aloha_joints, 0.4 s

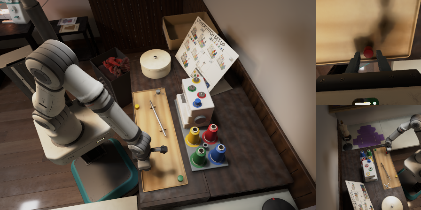R joints -33 28 125 0 27 -30, 411 231 909, 0 0 -100, 89 -45 0, 38. Torso joints 537. Base. Camera 721 135 1762, -52 31 -80, 57 82 -5
[-0.580, 0.481, 2.187, 0.007, 0.474, -0.532, 0.34, 0.537, 0.000, 0.000, 0.000]

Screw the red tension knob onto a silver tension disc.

[-0.580, 0.525, 2.191, 0.007, 0.426, -0.533, 0.34, 0.537, 0.000, 0.000, 0.000]
